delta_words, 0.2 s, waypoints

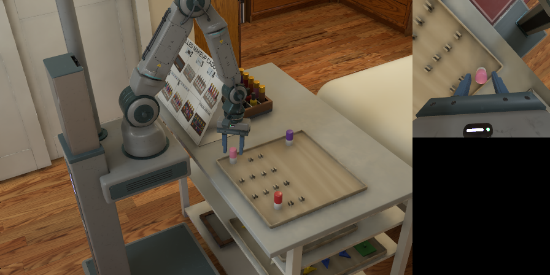R 37 1102 1434, -4 99 -16, -97 0 25, 47. Camera 1161, -3 59 81, 100 5 0

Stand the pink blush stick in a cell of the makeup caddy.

R right 0 close 40
